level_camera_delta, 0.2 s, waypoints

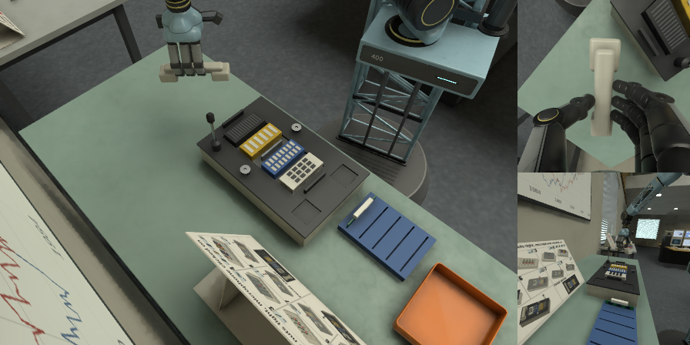R -208 700 832, 1 100 -1, -1 -1 -100, 26, tips 0 -27 175, 30 23 178, 0 23 178, -30 23 178. Base. Camera 899, -2 84 55, 100 3 0

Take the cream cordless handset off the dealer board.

R501547499501499501486t500518494i500490497m500490497r500490497 B500500500
